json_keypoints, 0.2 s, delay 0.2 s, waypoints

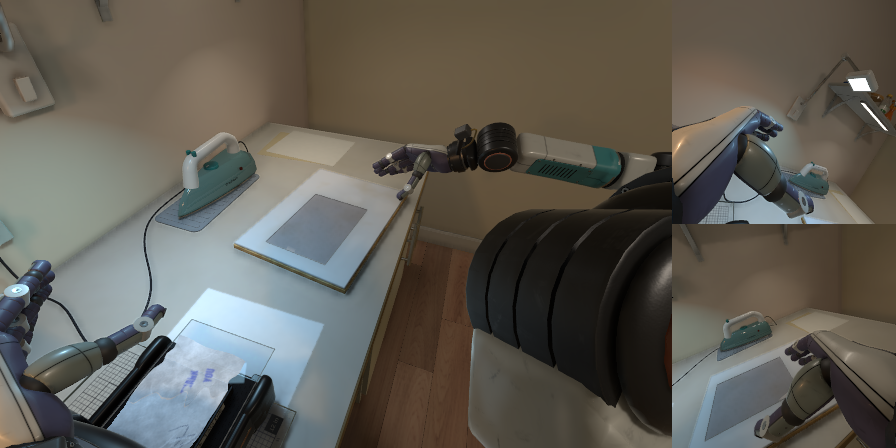R 551 61 145, -3 80 -60, 100 8 6, 93, tips 15 -10 122, 21 103 119, 4 105 123, -13 105 119, -28 102 98. L 251 523 267, 89 -44 -15, -46 -83 -32, 93, tips 15 10 122, 21 -103 119, 4 -105 123, -13 -106 119, -28 -102 98. Camera -15 364 521, 74 -24 -62, -30 -95 1
{"right": {"points": [554.5, -35.2, 217.2, 494.6, 56.3, 142.0, 607.2, 65.2, 148.4], "thumb": [14.8, -9.7, 122.0], "index": [21.3, 103.4, 119.1], "middle": [3.9, 105.1, 122.9], "ring": [-12.5, 105.4, 119.5], "little": [-28.4, 101.5, 98.4]}, "left": {"points": [144.5, 575.5, 284.9, 224.5, 476.0, 249.0, 277.0, 569.4, 285.2], "thumb": [15.0, 9.7, 122.0], "index": [21.3, -103.4, 119.1], "middle": [4.0, -104.9, 122.9], "ring": [-12.6, -105.6, 119.4], "little": [-28.3, -101.5, 98.4]}}

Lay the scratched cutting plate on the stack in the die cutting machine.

{"right": {"points": [559.4, -2.5, 205.5, 500.4, 89.9, 130.8, 613.0, 97.8, 137.2]}, "left": {"points": [144.9, 575.3, 284.8, 225.0, 475.8, 248.9, 277.4, 569.2, 285.1]}}
